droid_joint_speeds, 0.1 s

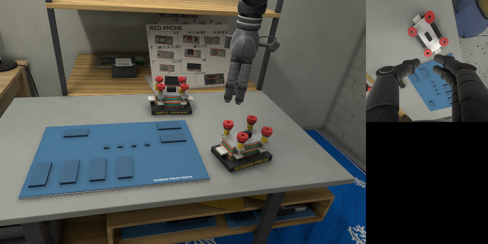R joints 127 46 -120 127 -73 18 37, 614 -246 214, 1 0 -100, -64 77 -1, 31, tips 0 -27 177, 15 26 178, -15 26 178. Torso joints 634. Base. Camera 170 295 522, 66 -54 -52, -60 -80 7

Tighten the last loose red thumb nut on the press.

[0.05, 0.01, 0.05, 0.00, -0.06, 0.08, -0.01, 0.79, 0.000, 0.000, 0.000, 0.000, 0.000, 0.000, 0.000, 0.000, 0.000, 0.000, 0.000, 0.000, 0.00]
